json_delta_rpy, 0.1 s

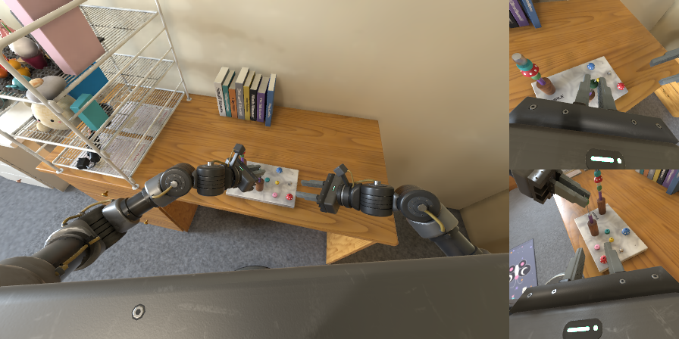R 409 -177 892, 46 71 -53, 84 -54 0, 36. L 487 -42 894, 48 -66 -58, -81 -59 0, 15. Camera 120 -4 1469, 54 -3 -84, -6 -100 0

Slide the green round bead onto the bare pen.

{"left": {"position": {"x": 0.4, "y": 0.0, "z": -3.2}, "grip": 0.09}}
